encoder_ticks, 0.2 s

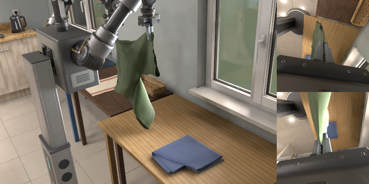R joints 144 20 -119 106 -69 46 -99, 464 -170 1401, 0 0 -100, 100 0 0, 3. L joints 141 27 -127 115 -62 36 83, 464 223 1327, 0 0 -100, 100 0 0, 3. Torso joints 924. Base. Camera -437 -1485 1836, 47 77 -43, 83 -55 -8
3689,2274,699,3251,1257,2576,925,3,3653,2354,606,3361,1344,2455,2991,3,924,0,0,2048

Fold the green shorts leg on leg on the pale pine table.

3692,2280,698,3255,1256,2578,923,5,3655,2353,610,3365,1344,2456,2996,0,924,0,0,2048
